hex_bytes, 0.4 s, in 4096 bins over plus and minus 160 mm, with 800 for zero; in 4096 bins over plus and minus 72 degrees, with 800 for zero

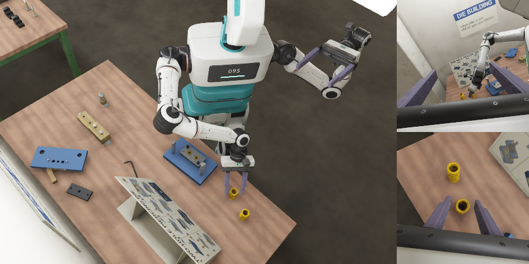R 240 1223 486, 3 85 -53, -100 0 -6, 57. L 475 793 770, -75 15 -64, -61 22 77, 128. Base. Camera 1283, 6 84 54, 100 -7 0

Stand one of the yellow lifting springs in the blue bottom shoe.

78C7FA8B38008008008E7800800800800800800000800800800
